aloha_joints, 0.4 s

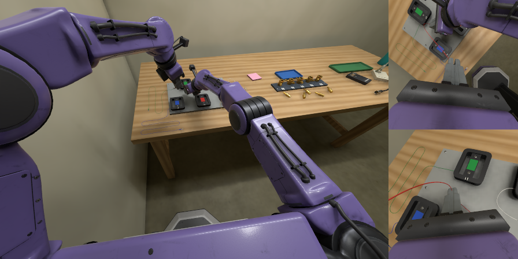R joints 102 -11 0 32 48 -35 140, 801 -45 50, 61 41 -67, 56 -83 0, 0. L joints 147 -10 23 71 15 -61 160, 614 -3 216, 33 -21 -92, -84 -51 -19, 3. Torso joints 628. Camera 125 -10 537, 61 -8 -79, -12 -99 0
[2.569, -0.179, 0.401, 1.242, 0.265, -1.058, 2.794, 0.03, 1.788, -0.199, -0.003, 0.556, 0.836, -0.613, 2.449, 0.00, 0.628]

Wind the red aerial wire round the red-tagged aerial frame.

[2.570, -0.175, 0.400, 1.250, 0.264, -1.045, 2.787, 0.00, 1.776, -0.205, -0.012, 0.543, 0.833, -0.611, 2.466, 0.00, 0.627]
